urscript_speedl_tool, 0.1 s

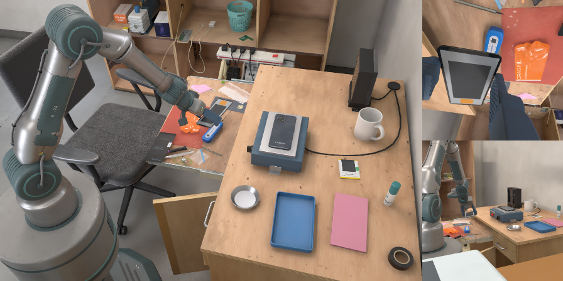R -91 969 1068, 30 84 45, -83 -1 56, 70. Camera 1115, -4 72 69, 100 6 0

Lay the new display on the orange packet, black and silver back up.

speedl(in_tool([0.032, 0.186, 0.129, -0.49, 0.22, -0.44]), a=5)
rq_move(85)
